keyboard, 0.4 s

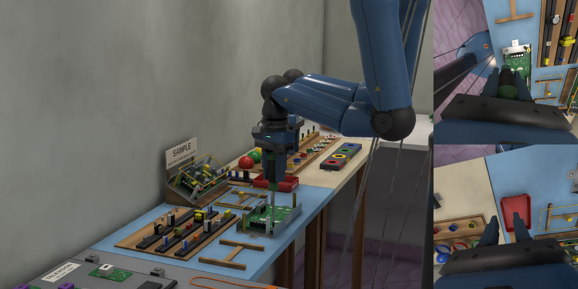R 239 525 2023, 0 100 0, -42 0 -91, 32. L 145 486 1608, 0 100 0, -71 0 70, 31. Base. Camera 650, 0 24 97, 100 1 0

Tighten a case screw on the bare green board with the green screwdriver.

L> a2 q47 x31
